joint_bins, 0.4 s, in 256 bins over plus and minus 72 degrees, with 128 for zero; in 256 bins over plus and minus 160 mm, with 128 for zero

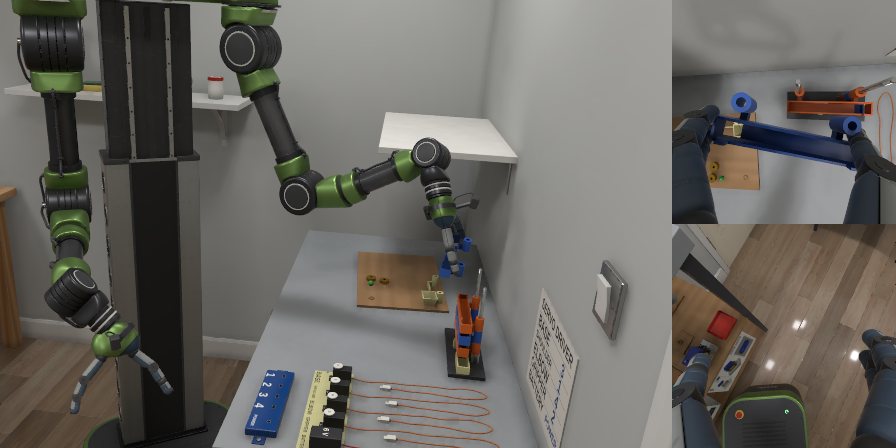R joints 4 -12 95 47 -65 62, 488 -168 810, 50 0 -87, 0 -100 0, 126, tips 0 -88 137, 12 87 139, -12 87 139. L joints 44 18 101 26 -95 97, 491 601 1031, 7 41 -91, 79 -58 -20, 126, tips 0 79 143, 12 -76 144, -12 -81 142. Torso joints 715. Base. Camera 1577 -265 1556, -84 42 -33, 43 90 5

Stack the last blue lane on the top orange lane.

128 128 128 128 128 128 255 128 128 128 128 128 128 128 128 128 122 125 129 127 152 144 253 128 128 128 128 129 129 128 128 128 128 128 128 128
